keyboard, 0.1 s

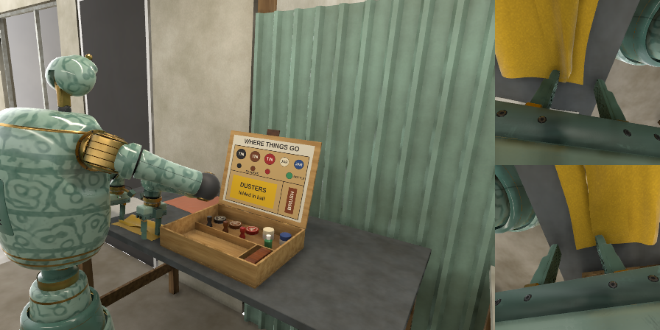R -358 575 1174, -6 100 -8, 59 9 81, 53. L -551 579 1310, -6 99 -8, -58 -10 -81, 53. Base. Camera 599, 1 23 97, 100 -4 0

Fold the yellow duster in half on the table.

R> d2 r3 w3 L> x1
